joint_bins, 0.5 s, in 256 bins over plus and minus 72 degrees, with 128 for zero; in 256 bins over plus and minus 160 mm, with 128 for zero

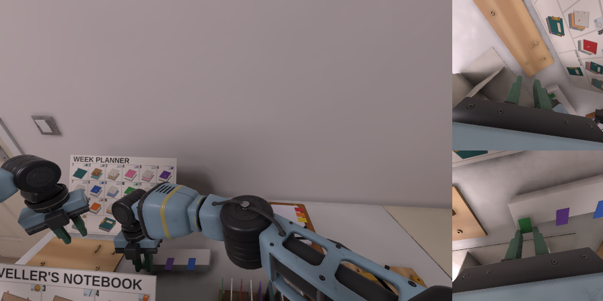R joints 97 -17 -95 39 94 -83 73, 497 124 54, -20 7 -98, -31 -95 -1, 21. L joints 118 41 -103 83 96 -83 62, 567 277 174, 0 0 -100, 37 -93 0, 24. Torso joints 455. Base. Camera 171 -28 597, 83 -27 -49, -31 -95 0

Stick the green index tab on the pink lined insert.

134 158 128 170 127 124 124 45 128 128 128 128 128 128 128 56 129 128 128 128
